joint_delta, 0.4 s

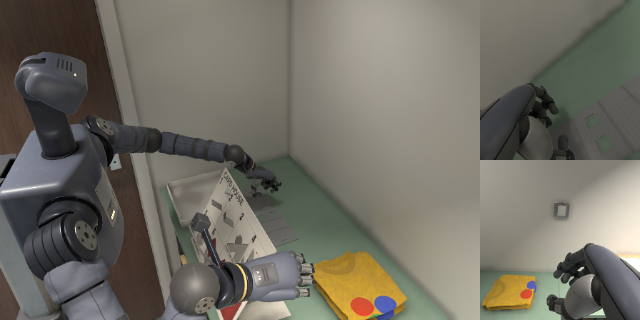R joints 24 37 30 127 66 -96 33, 473 -333 414, 35 53 -77, 94 -16 31, 26, tips 15 26 124, 21 67 126, 4 68 125, -12 68 122, -28 70 109. L joints 35 54 -48 90 35 -55 45, 592 363 71, 1 0 -100, -99 -17 -1, 21, tips 17 -22 106, 17 -72 107, 6 -44 74, -10 -40 66, -22 -39 60. Torso joints 766. Camera 326 -862 993, 12 85 -52, 98 -18 -6

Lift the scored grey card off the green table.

R500500500500500500500499t500499500i500500500m500500500r500500500l500500500 L486493498459502533489501t500501499i501500500m500500500r500500500l500500500
